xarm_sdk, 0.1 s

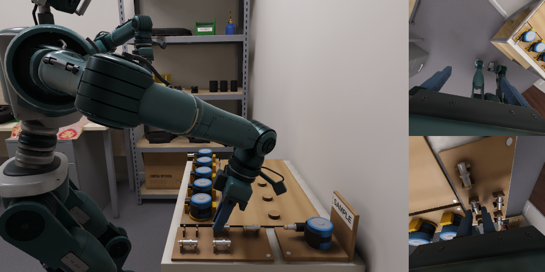R 338 -424 33, -34 16 -93, -42 -91 0, 20. L 331 217 301, 0 0 -100, 0 -100 0, 110. Base. Camera 104 -907 387, 37 89 -28, 92 -39 -2
right.set_servo_cartesian([337.7, -424.3, 33.3, -180.0, 22.0, -24.8])
right.set_gripper_position(158)
left.set_servo_cartesian([330.7, 217.0, 301.0, 180.0, 0.0, 0.0])
left.set_gripper_position(850)
base.move(0.0, 0.0, 0.0)

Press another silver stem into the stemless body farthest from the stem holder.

right.set_servo_cartesian([337.6, -424.3, 28.9, -179.6, 22.0, -24.7])
right.set_gripper_position(17)
left.set_servo_cartesian([330.6, 217.1, 301.0, 180.0, 0.0, 0.0])
